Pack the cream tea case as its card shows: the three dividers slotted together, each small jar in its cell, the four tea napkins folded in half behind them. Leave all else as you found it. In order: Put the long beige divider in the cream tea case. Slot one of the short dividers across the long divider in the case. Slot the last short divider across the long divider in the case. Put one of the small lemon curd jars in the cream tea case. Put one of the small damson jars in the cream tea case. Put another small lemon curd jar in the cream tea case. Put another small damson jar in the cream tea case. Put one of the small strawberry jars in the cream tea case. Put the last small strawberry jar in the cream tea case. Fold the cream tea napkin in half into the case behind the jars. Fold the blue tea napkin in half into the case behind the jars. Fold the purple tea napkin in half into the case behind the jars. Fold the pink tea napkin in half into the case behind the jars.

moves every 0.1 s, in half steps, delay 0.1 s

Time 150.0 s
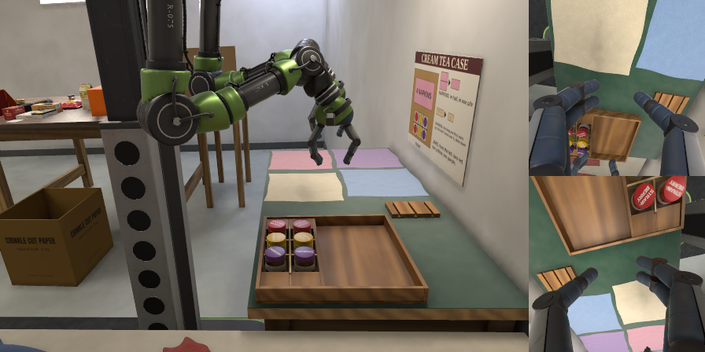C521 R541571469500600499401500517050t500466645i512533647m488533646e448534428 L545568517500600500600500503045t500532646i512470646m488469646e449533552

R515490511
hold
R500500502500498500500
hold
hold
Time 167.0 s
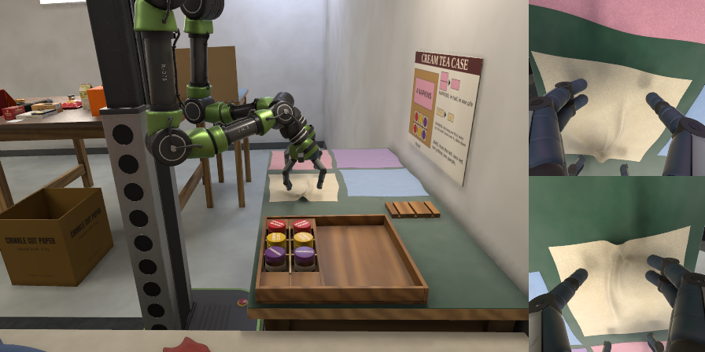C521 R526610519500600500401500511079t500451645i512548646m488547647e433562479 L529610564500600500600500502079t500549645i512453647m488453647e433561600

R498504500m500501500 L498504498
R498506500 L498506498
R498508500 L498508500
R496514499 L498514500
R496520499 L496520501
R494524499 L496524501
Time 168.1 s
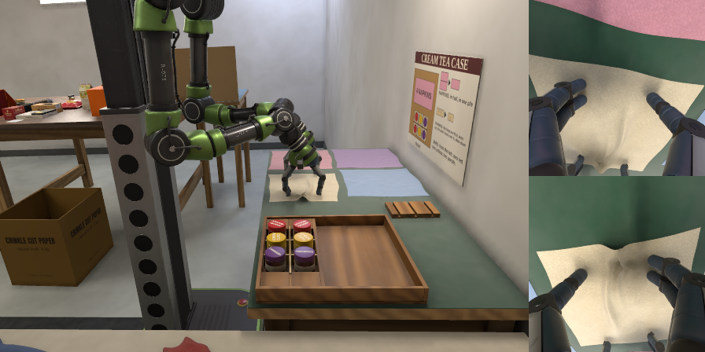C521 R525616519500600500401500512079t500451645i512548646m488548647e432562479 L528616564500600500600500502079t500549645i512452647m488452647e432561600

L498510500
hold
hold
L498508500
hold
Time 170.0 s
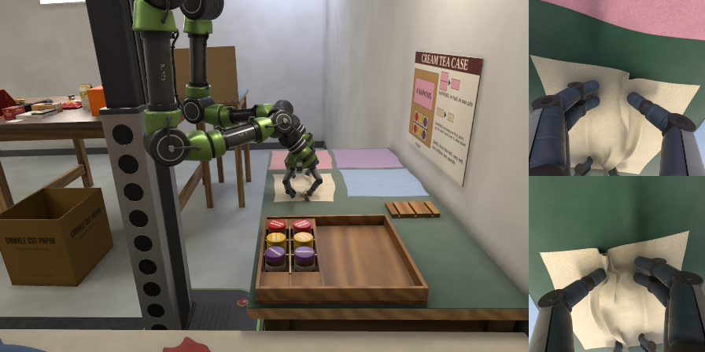C521 R524617519500600500401500511031t500479642i512529645m488526645e432562479 L527617564499600500600501502033t500521642i512470646m488473646e432561600

Rt500498502i500495501 Lt500501501
Ri500497501m500500501 Lm500500501
Lt500502501i500503500
Rt500496501i500500501m500503501 Lt500505501i500500501m500497500
Rt500491501i500504501m500508501 Lt500510502i500497501m500493501
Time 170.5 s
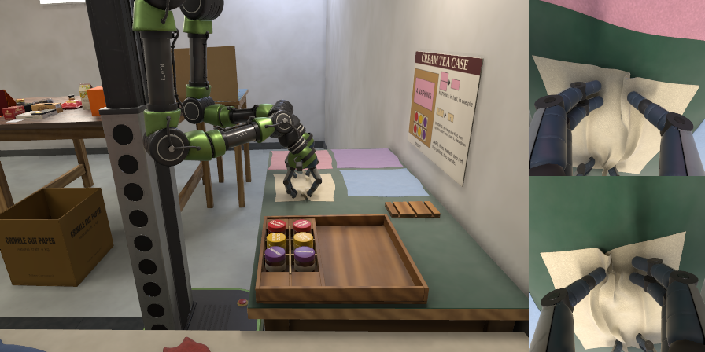C521 R524617519500600500401500512032t500477644i512528646m488524646e432562479 L527617564500600500600500502033t500524644i512471646m488475646e432561600

Rt500488501i500506501m500510501 Lt500511501i500495500m500491500
Rt500489501i500507501m500510501 Li500494501m500493501
Rt500491501i500507501m500509501 Lt500507500i500494500m500495500
Ri500507501m500508501 Lt500506501m500496501
Rt500495500i500507500 Li500494501m500496501
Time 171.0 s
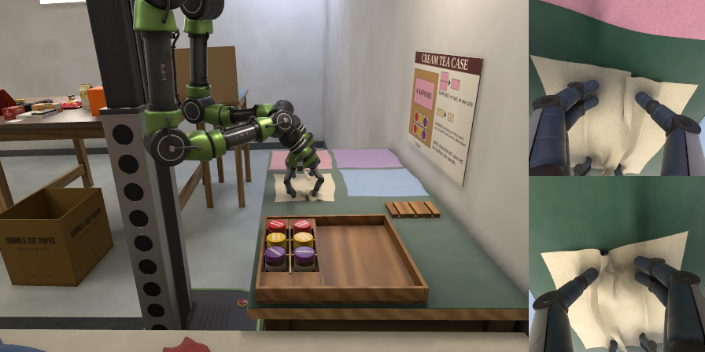C521 R525617519500600500401500511048t500465645i512531646m488532646e432562479 L528617564500600500600500502049t500534645i512468646m488468646e432561600

Rt500496500i500507500m500507500 Lm500495501
hold
Rt500499500
Rt500504499i500499500m500498500 Lt500502500m500496500
Rt500510499i500494500m500492500
Rt500515497i500489499m500488499
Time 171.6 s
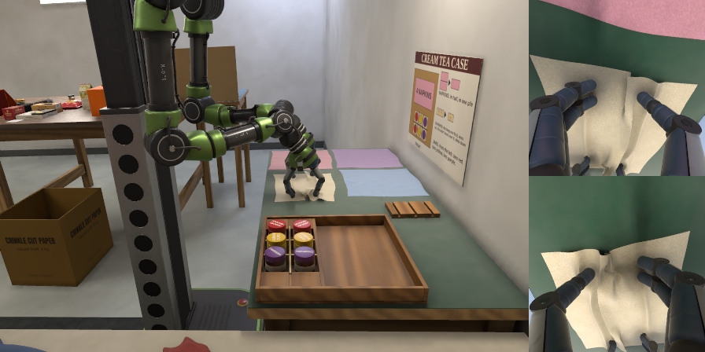C521 R525617519500600500401500511055t500462645i512534646m488534646e432562479 L528617564500600500600500502053t500536646i512466646m488467646e432561600

Rt500513498i500490499m500489499 Lt500501500m500497501
Rt500507499 Lt500498499i500501500m500500501
Rt500502501i500496500m500492500 Lt500494499i500504500m500504500
Rt500499501m500494500 Lt500490498i500507499m500507499
Ri500499501 Lt500500501i500499500m500501500
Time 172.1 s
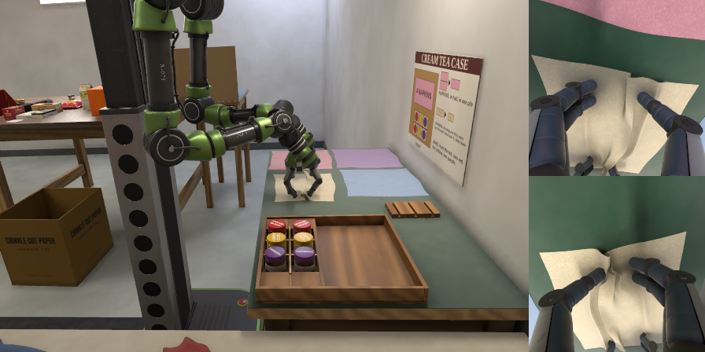C521 R524617519500600500401500511031t500477643i512523645m488527645e432562479 L528617564500600500600500502052t500535645i512466647m488465647e432561600

Rt500498501i500500501m500495500 Lt500503501
Lt500500501i500501500m500501500
Ri500501501m500496500 Lt500496500i500504500m500505500
Rt500498501i500502501m500498501 Lm500505500
Ri500504501m500499501 Li500505500
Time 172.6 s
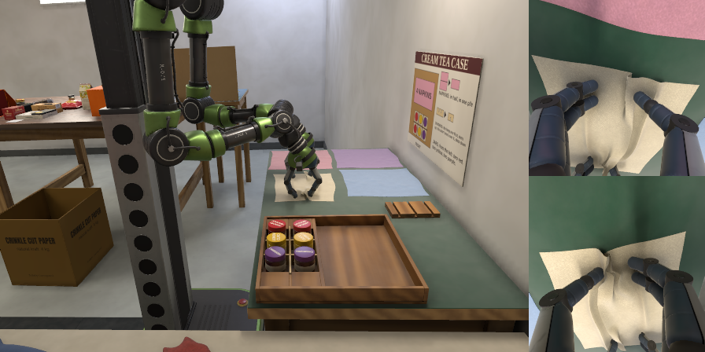C521 R524617519500600500401500511033t500475645i512523646m488527646e432562479 L528617564500600500600500502045t500531645i512468646m488469646e432561600

Rt500498501m500500501 Li500505500m500505500
Ri500504500m500499500 Lt500494499
Rt500498500 Lt500485496i500510498m500512498
Ri500503500 Lt500479493i500515496m500518496
Rt500497501 Lt500485495
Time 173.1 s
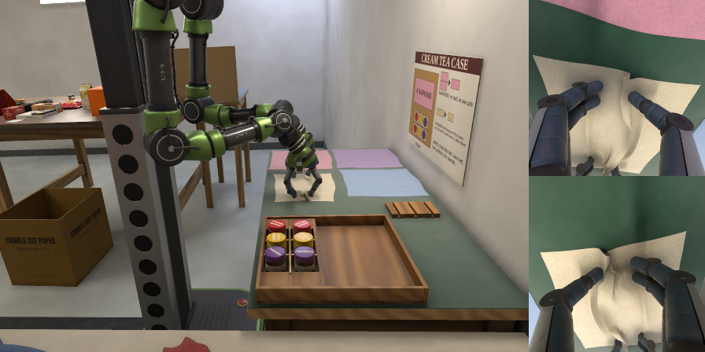C521 R525617519500600500401500511036t500474645i512526646m488527647e432562479 L527617564500600500600500502027t500520643i512476645m488474646e432561600

R500510500t500497501 Lt500494499i500506499m500508498
Ri500502501m500498500 Lt500502503i500501502m500502501
L500508500t500505504i500498502m500498502
Ri500500501 L500510500t500505503i500498502
Rm500497500 Lt500503502i500498501m500498501
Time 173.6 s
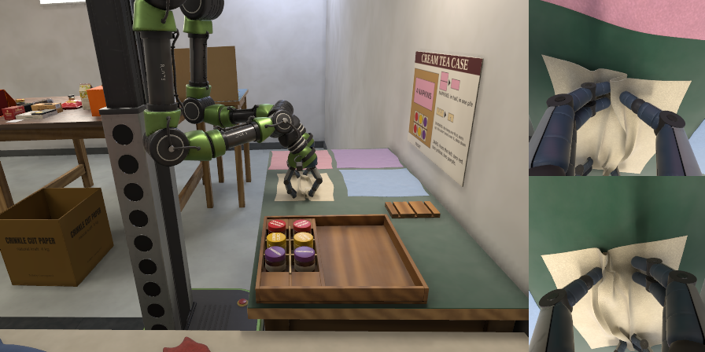C521 R525616519500600500401500511037t500473645i512527647m488527647e432562479 L528617564500600500600500502012t500514643i512485645m488484645e432561600

Rt500497500 Lt500502501i500497501m500498501
Lt500503501
Rt500497500 Li500497502
Lt500503502
Rt500501500 Lt500503502m500497502
Rt500504500i500496500m500495500
Rt500505500i500495500 Lt500504501i500497501m500498501
Rt500505500 Lt500505501
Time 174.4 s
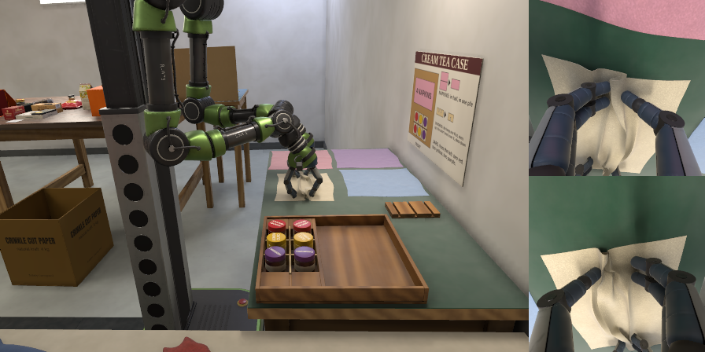C521 R524616519500600500401500511037t500472645i512526647m488526647e432562479 L528617564500600500600500502013t500514644i512484645m488484646e432561600

Rt500505500i500495500m500494500 Lt500506501
Rt500505500i500494500 Li500496501m500497501
Rt500501500i500497500m500499500 Lt500506502i500496502
Rt500506498i500493498m500493498 Lt500506502i500495502m500496502
Rt500513495i500487496m500487496 Lt500506502i500495502m500495502
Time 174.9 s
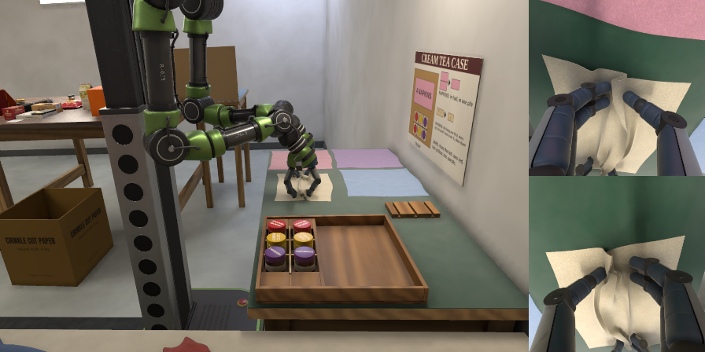C521 R524616519499600500401499511029t500478645i512524647m488525647e432562479 L528617564500600500600500502015t500517644i512484645m488484646e432561600

Rt500520492i500481494m500482494 Lt500507502i500494502
Rt500516493i500483495m500486495 Li500494502m500495502
Rt500508497i500491498m500492498 Lt500507502i500493502m500495502
Rt500500502i500498501m500498501 Lm500495502
Rt500497503i500501502m500501502
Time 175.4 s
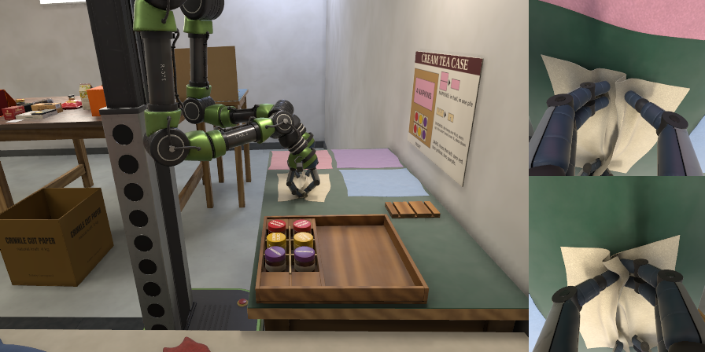C521 R525617519500600500401500511000t500495639i512509643m488510642e432562479 L528617564500600500600500502020t500519645i512483646m488482646e432561600

Rt500497503 Lm500494501
Rt500497502m500501501 Lt500506501i500494501
Rt500497502i500502501m500501501
Rt500497502m500502502 Li500494502
Rt500503499i500499500m500498500 Lt500497501i500503501m500503501
Rt500511495i500493497m500492497 Lt500496500m500504500
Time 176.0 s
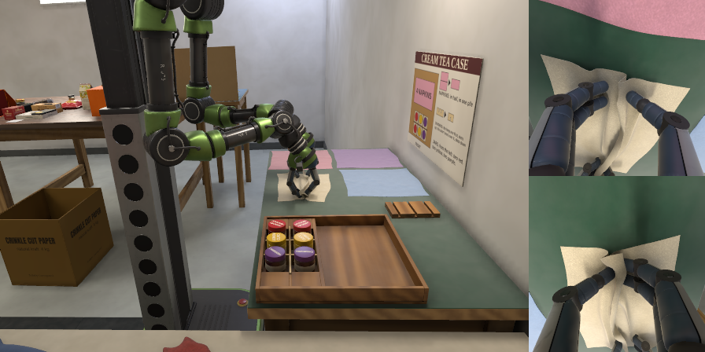C521 R525617519500600500401500511003t500490644i512510645m488510645e432562479 L528617564500600500600500502023t500521645i512481646m488481646e432561600

Rt500517491i500487495m500487495 Lt500495500i500505500m500505500
Rm500488495 Lt500499500i500506500m500506500
Li500501500m500505500
Ri500489496m500488495 Lm500505500
Lm500506499
Rt500514493 Lt500497499i500502499m500502499
Ri500489495 Lt500489496i500508497m500508497
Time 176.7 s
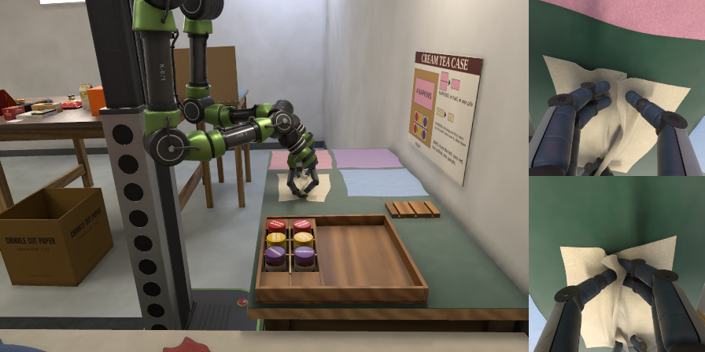C521 R524617519500600500401500511000t500494642i512507644m488508644e432562479 L528616564500600500600500502018t500520646i512483647m488486647e432561600

Lt500481492i500514495m500514494
Lt500478489i500516493m500518492
Rm500488495 Lt500485493i500512495m500515494
Li500509497m500513495
hold
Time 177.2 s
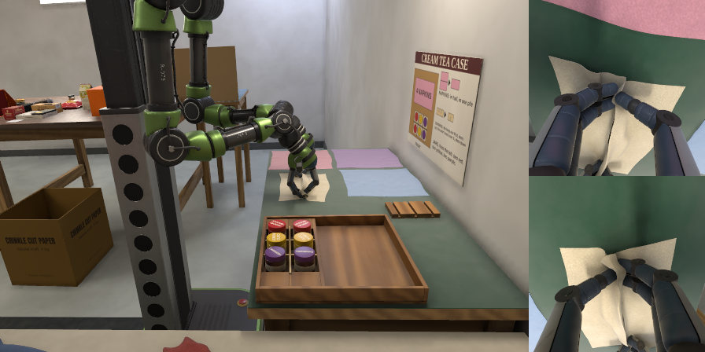C521 R525617519500600500401500511000t500494642i512507644m488508644e432562479 L528617564500600500600500502000t500506640i512493643m488493644e432561600

Li500509497
Lt500490495
R500506500 L500508500t500489495i500509496m500513494
R500504500 L500506500
R500500500 L500502500
R500494500 L500498500
R500488500 L498492500i500510496
R498484500 L498484500t500489495
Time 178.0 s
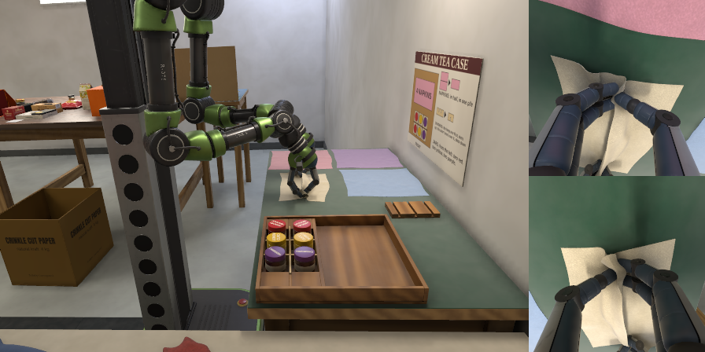C521 R525616519500600500401500512000t500494642i512507644m488508645e432562479 L528617564500600500600500502000t500506641i512494644m488494644e432561600

R498476498 L498476500
R498468498 L498466500m500513495
R498460498 L498460500
R498458500 L498458500t500488494m500513494
R498464500 L500464500i500511495m500513494
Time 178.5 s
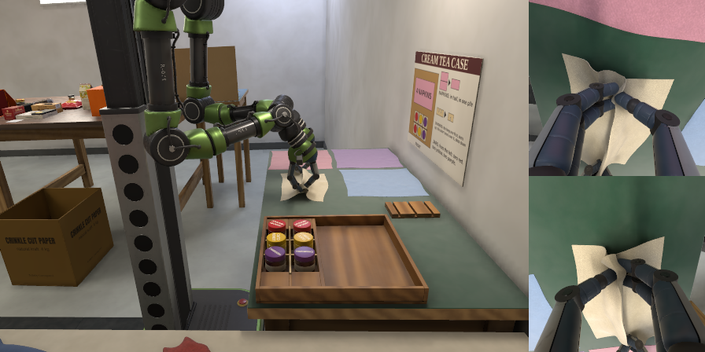C521 R525610519500600500401500511000t500494642i512507644m488508645e432562479 L528611564500600500600500502000t500506641i512494644m488495645e432561600

hold
hold
hold
hold
hold
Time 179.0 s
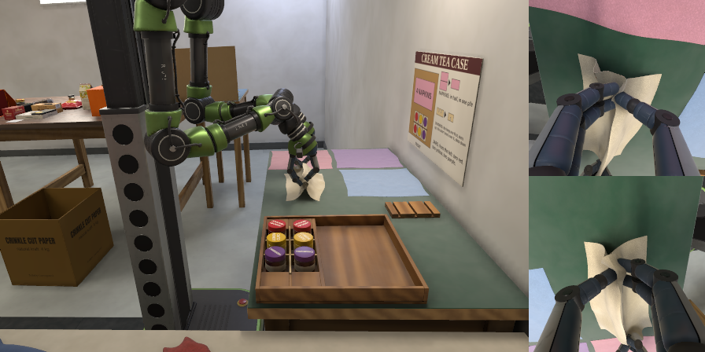C521 R525606519500600500401500511000t500494642i512507644m488508645e433562479 L528607564500600500600500502000t500506641i512494644m488495645e433561600

hold
L496500499
L496498499
hold
L498498500
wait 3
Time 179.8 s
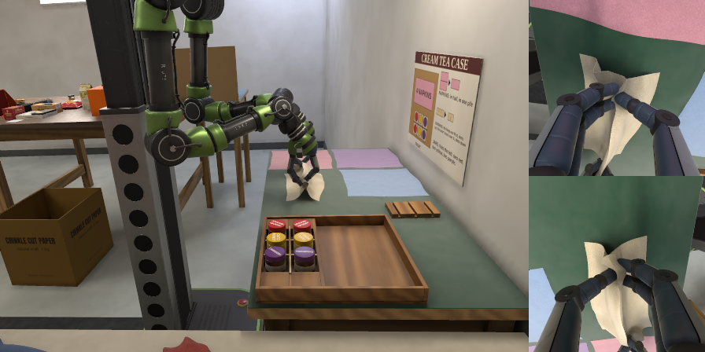C521 R525606519500600500401500511000t500494642i512507644m488508645e433562479 L528606564500600500600500502000t500506641i512494644m488495645e433561600

R498492498 L498492500
R498482498 L498484500
R498468500 L498468500
R498456500 L498458500
R500448500 L498448500
R500442498 L498442498
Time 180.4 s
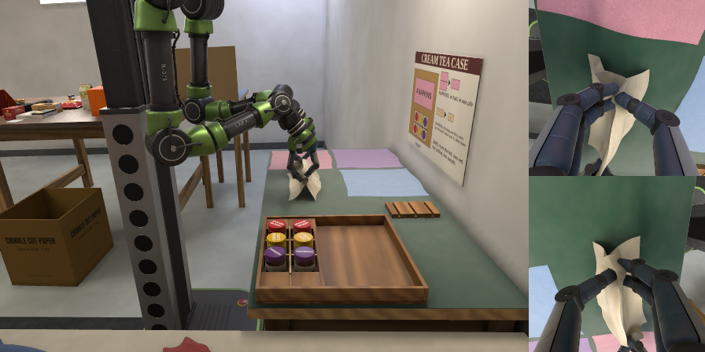C521 R525602519500600500401500512000t500494642i512507644m488508645e433562479 L528602564500600500600500502000t500506641i512494644m488495645e433561599

R503442493 L503440493
R507442486 L508442488
R515446476 L515446476
R524452466 L522452467
R530460457 L530460457500498500500
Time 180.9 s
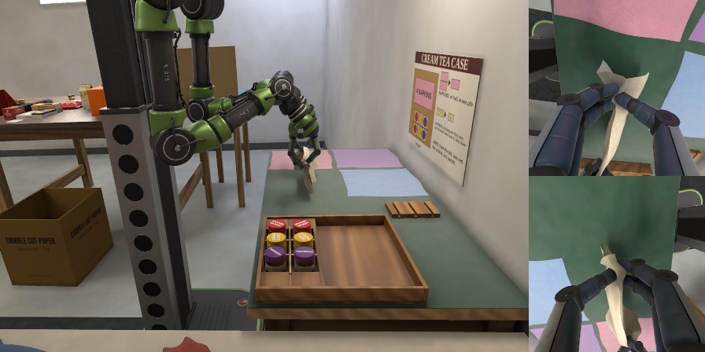C521 R526591517500600500401500511000t500494642i512507644m488508645e436562481 L529590562500600500600500502000t500506641i512494644m488495645e437562598

R534468450 L533468452
R538472447500502500500 L536472447
R537474445 L536472447
R538474447 L537472445500498500500
R538474447 L536474447
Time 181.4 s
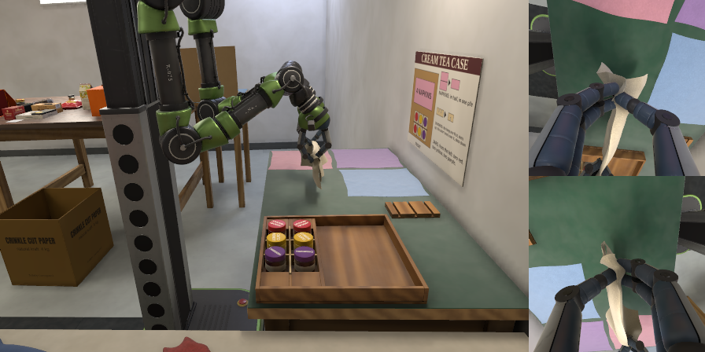C521 R534583507500600500401500512000t500494642i512507644m488508645e442562484 L537583552500600500600500503000t500506641i512494644m488495645e452562590

R536476449 L534476450
R531478455498502498500 L531478455
R525482464 L525482464
R517486474 L517486474
R509492484 L509492486
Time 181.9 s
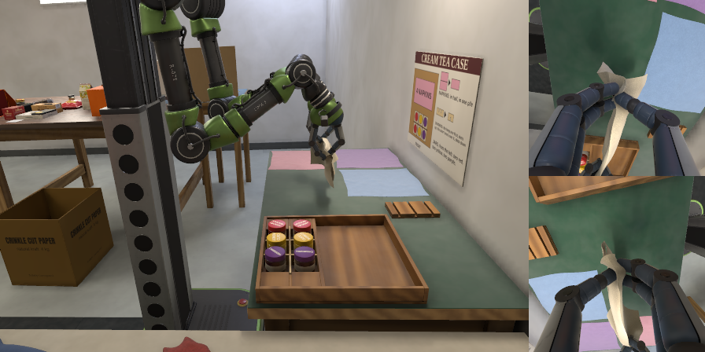C521 R541578498500600500401500513000t500494642i512507644m488508645e448562485 L543578543500600500600500504000t500506641i512494644m488495645e461560584

R503496493500500500500
L500500498
hold
R500502500 L498502500
hold
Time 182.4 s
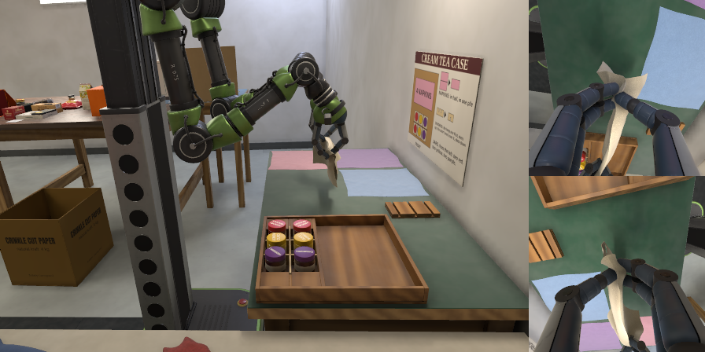C521 R542577496500600500401500513000t500494642i512507644m488508645e448562485 L544577541500600500600500504000t500506641i512494644m488495645e462560583

hold
hold
hold
hold
B500496500
B499487500
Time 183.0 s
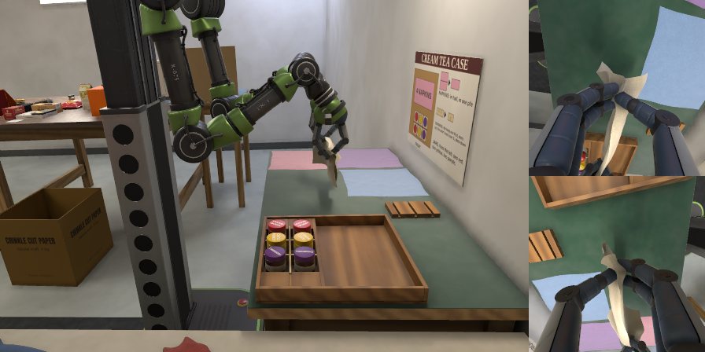C521 R542578496500600500401500513000t500494642i512507644m488508645e449562485 L544577541500600500600500504000t500506641i512494644m488495645e462560583

B498477500
B498467500
R496502489 B497458501
B497450501
B496445501
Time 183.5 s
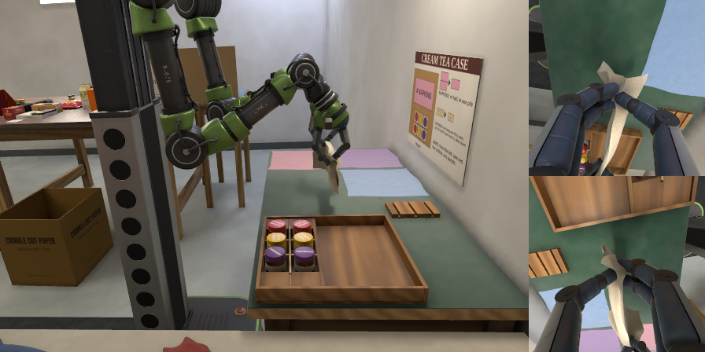C521 R540578481500600500401500513000t500494642i512507644m488508645e447562471 L542577525500600500600500504000t500506641i512494644m488495645e460560570

B496440500
B495436501
B495434501
B495435501
B496436500
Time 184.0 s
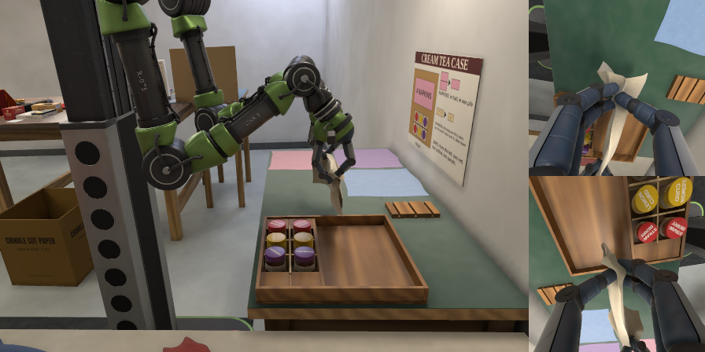C521 R536578448500600500401500513000t500494642i512507644m488508645e443562439 L538577493500600500600500504000t500506641i512494644m488495645e456560538

B496439500
B496443501
B496449501
B497456500
B498465500
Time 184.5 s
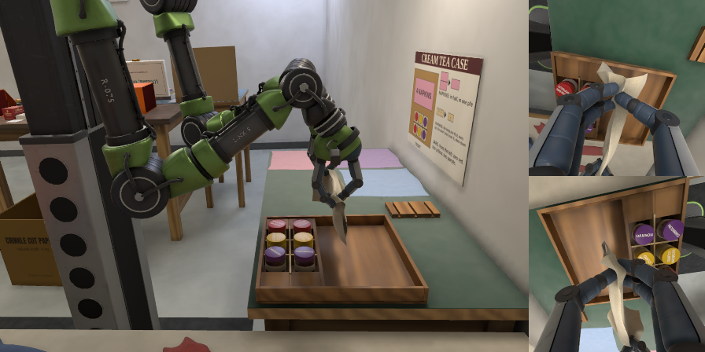C521 R533578417500600500401500512000t500494642i512507644m488508645e440562408 L535577462500600500600500504000t500506641i512494644m488495645e452560506

B498475500
B499485500
B500494500
hold
hold
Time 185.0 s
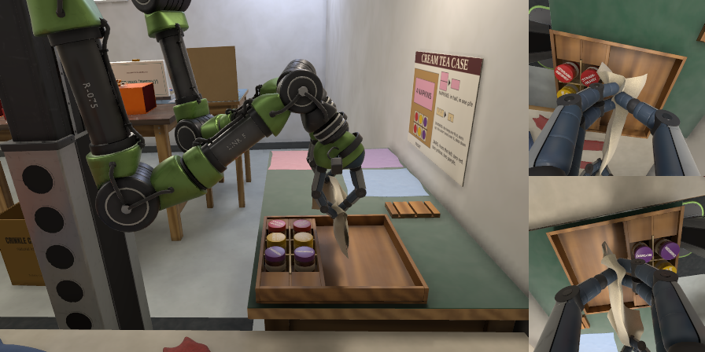C521 R532578408500600500401500512000t500494642i512507644m488508645e439562396 L534577453500600500600500504000t500506641i512494644m488495645e451560495

hold
hold
hold
hold
hold
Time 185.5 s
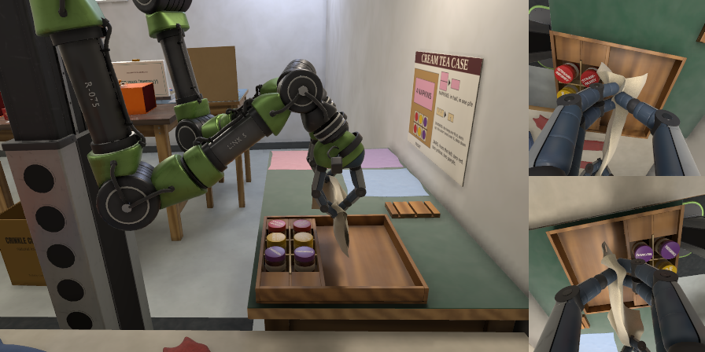C521 R532578408500600500401500512000t500494642i512507644m488508645e439562396 L534577453500600500600500504000t500506641i512494644m488495645e451560495

hold
hold
hold
hold
hold
R508502500 L508502500
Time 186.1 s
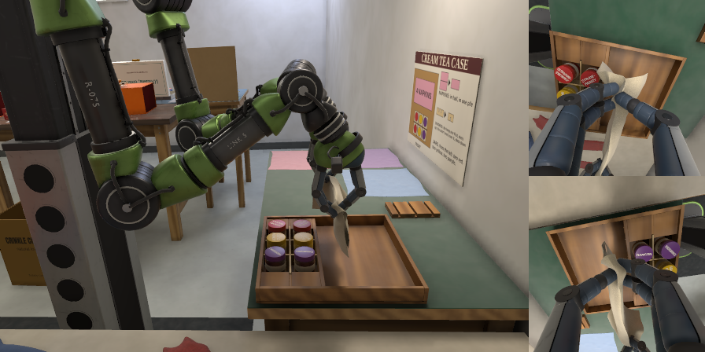C521 R532578409500600500401500512000t500494642i512507644m488508645e439562396 L534577453500600500600500504000t500506641i512494644m488495645e451560495

R518502500 L518502500
R536500498 L536502498
R551502497 L553500497
R571500495 L571502495
R585502496 L585500496
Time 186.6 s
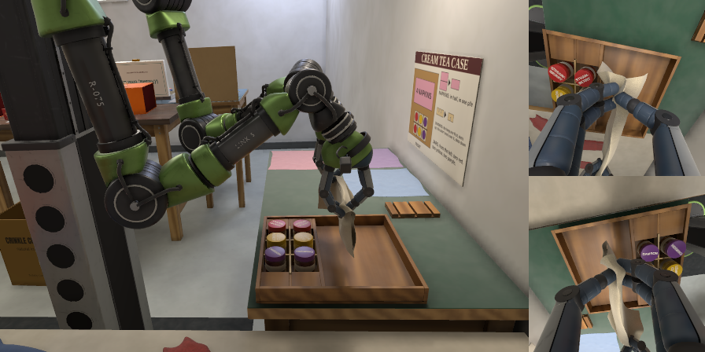C521 R537578408500600500401500513000t500494642i512507644m488508645e443561397 L539578453500600500600500504000t500506641i512494644m488495645e455559493

R597500496 L597502496
R603500495 L603500495
R607500494 L607500494
R607500494 L607500494
R607500494 L609500495
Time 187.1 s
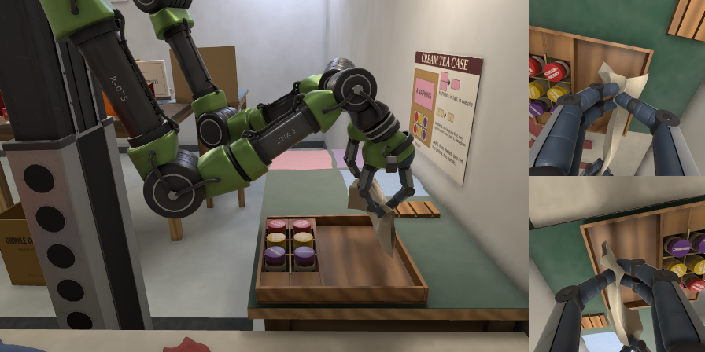C521 R558578407499600500401499512000t500494642i512507644m488508645e464556399 L560578452499600500600501504000t500506641i512494644m488495645e472552487

R607500494 L607500496
R605502494 L605502494500502498500
R599506495 L599506493
R585516496 L585516496
R565528497500502498500 L567528496
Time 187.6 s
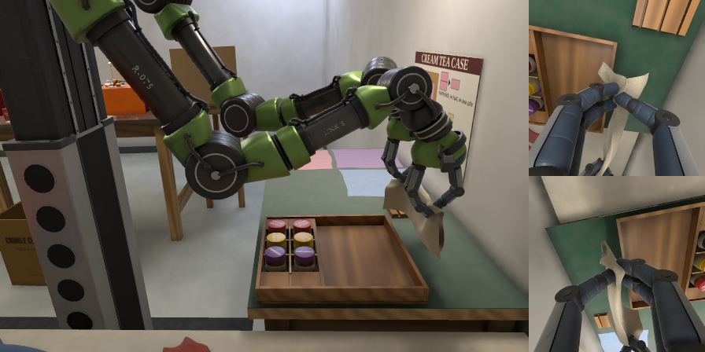C521 R578578406499600500401499512000t500494642i512507644m488508645e478549400 L580578450499600500600501504000t500506641i512494644m488495645e485544483

R540540498 L540540498
R518550498 L518550500
R498556500 L498556502
R486558501 L486558503
R474556501 L474556501
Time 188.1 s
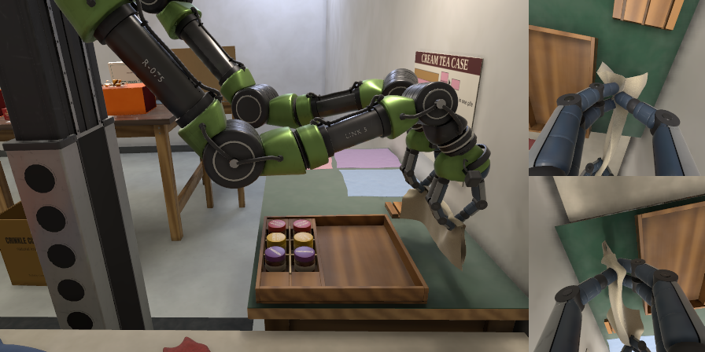C521 R587586405499600500401500513000t500494642i512507644m488508645e484545400 L589586450499600500600501503000t500506641i512494644m488495645e491540482

R466550503 L465550501
R456542503 L456542503
R447534503 L447534503
R441526502 L442526504
R439520503 L439522503
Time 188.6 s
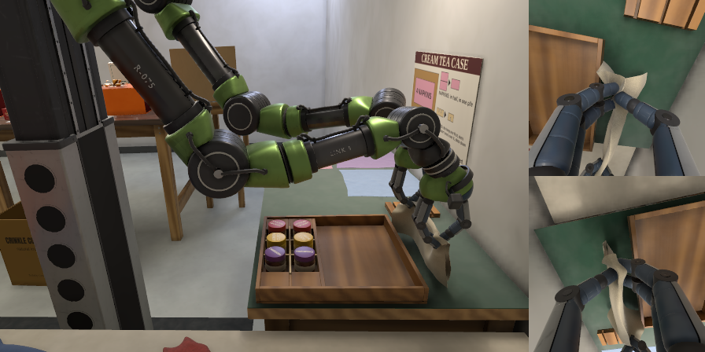C521 R580595406500600500401500513000t500494642i512507644m488508645e477550400 L582595450500600500600500503000t500506641i512494644m488495645e485545484

R439518503 L438518505
R440518505 L440518505
R440518505 L440518505
R440520505 L440520505
R439520503 L440520505
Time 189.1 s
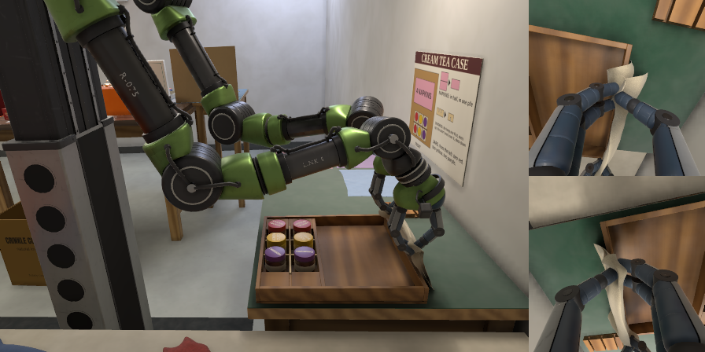C521 R567599406500600499401500513000t500494642i512507644m488508645e463556399 L570599451500600500600500503000t500506641i512494644m488495645e472553487

R441522502 L442520504
R445520501 L446520503
R451520502 L451522502
R458522503 L456522503
R460522502 L460522502
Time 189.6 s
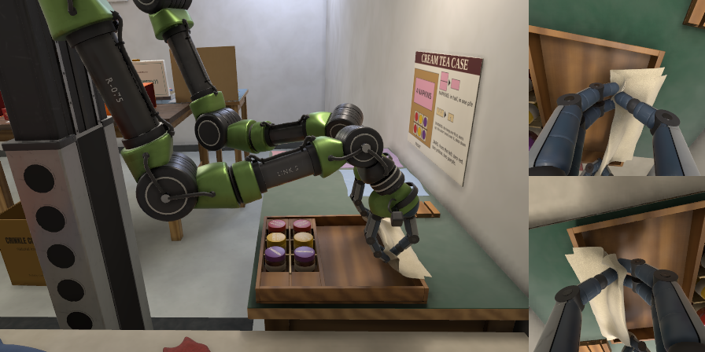C521 R557603407500600500401500513000t500494642i512507644m488508645e455559398 L560603451500600500600500503000t500506641i512494644m488495645e465556490

R462524502 L460524502
R462524502 L462522502
R462524502 L462524504
R462524502 L464524504
R462524502 L462526502
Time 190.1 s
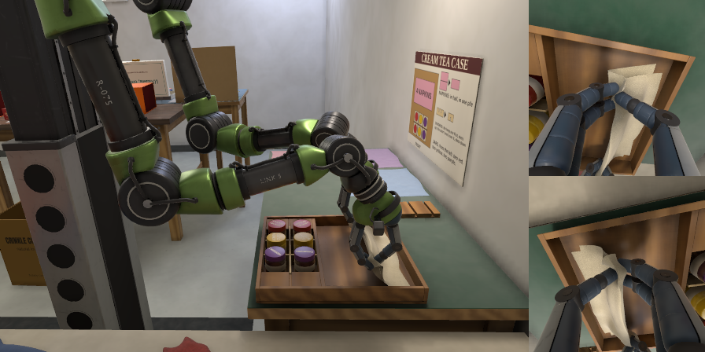C521 R550607407500600500401500513000t500494642i512507644m488508645e447561397 L552607452500600500600500503000t500506641i512494644m488495645e458558492

R464526502 L464526502
R467524501 L466524503
R472520502 L472520502
R482512502
hold
